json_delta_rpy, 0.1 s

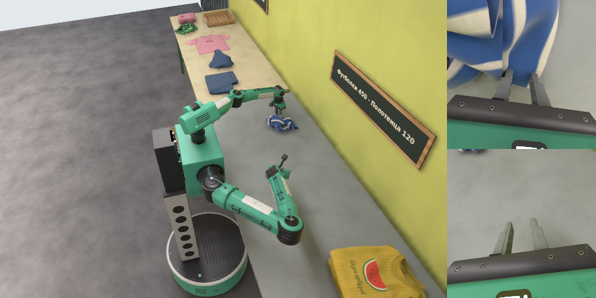R 493 -80 966, 49 59 -65, 77 -64 0, 29. L 733 618 814, 5 2 -100, -38 93 0, 29. Base. Camera -40 -1236 2297, 13 73 -68, 97 -23 -6

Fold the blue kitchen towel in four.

{"right": {"grip": 0.27}, "left": {"position": {"x": 0.3, "y": -1.6, "z": 0.0}, "rotation": {"roll": 0.0, "pitch": 0.0, "yaw": 0.1}, "grip": 0.31}}
